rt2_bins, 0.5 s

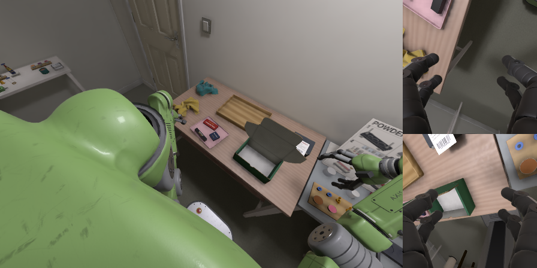R 567 -224 240, 14 34 -93, -40 -84 -36, 90, tips 18 -53 147, 18 53 147, -18 53 147, -18 -53 147. L 326 462 155, 19 15 -97, -91 -34 -23, 90, tips 18 53 147, 18 -52 147, -18 -52 147, -18 52 147. Base. Camera 87 42 763, 42 37 -83, 66 -75 0

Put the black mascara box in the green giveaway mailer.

0 128 130 129 128 128 128 73 128 128 128 128 128 128 128 128 128 128 128 128 128 130 127 128 128 128 73 128 128 128 128 128 128 128 128 128 128 128 128 128 128 128
